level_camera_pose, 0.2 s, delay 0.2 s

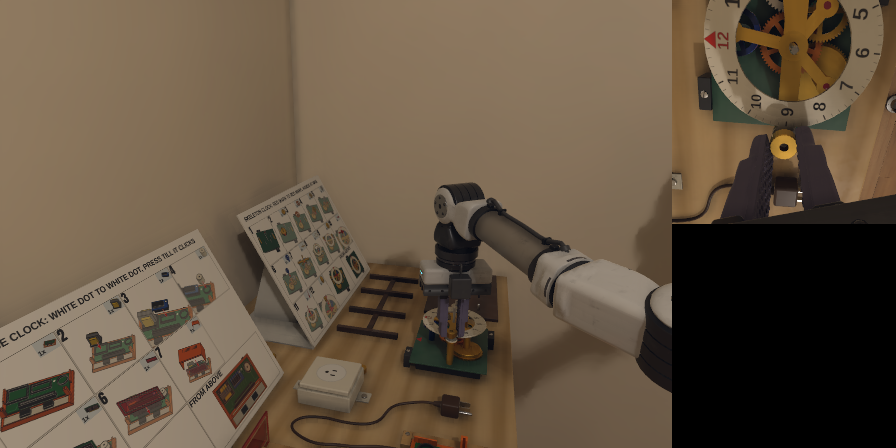R 194 413 723, 0 100 0, 100 0 0, 19. Base. Camera 1305, -1 29 96, 100 2 0
R548603431500600500600500500019 B500500500

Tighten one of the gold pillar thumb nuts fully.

R549603431500600500576500435009
